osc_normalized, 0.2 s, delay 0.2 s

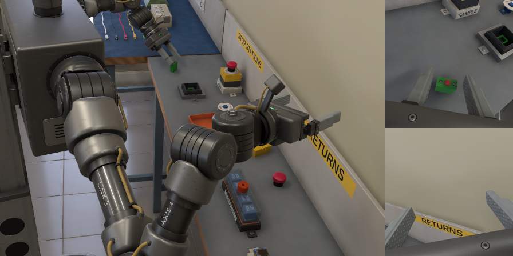R 460 -458 1258, 96 26 -7, 27 -95 17, 110. L 573 479 912, 47 -60 -65, -79 -61 0, 46. Camera -95 -1065 1724, 37 74 -56, 91 -41 6

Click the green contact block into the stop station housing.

[0.000, 0.000, 0.000, 0.000, 0.000, 0.000, -1.00, 0.000, 0.001, -0.004, 0.000, 0.000, 0.000, 0.17]
